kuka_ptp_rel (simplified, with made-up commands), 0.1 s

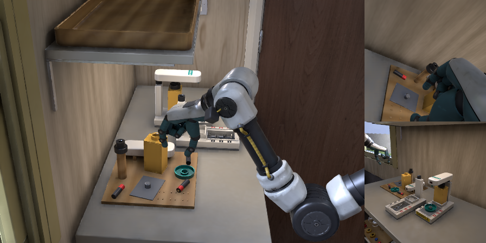R joints 48 -10 103 -18 -99 2, 601 -208 181, 17 -5 -98, 97 -16 18, 28, tips 15 16 125, 15 75 125, 6 44 75, -10 40 66, -22 39 60. Torso joints 293. Base. Camera 392 652 715, 20 -86 -47, -97 -23 2

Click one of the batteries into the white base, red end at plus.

PTP_REL {A1 0.32, A2 0.29, A3 -2.42, A4 0.61, A5 1.74, A6 0.54}
GRIP(15.8)
SET_thumb({thumb_x 0.0, thumb_y 2.9, thumb_z 0.0})
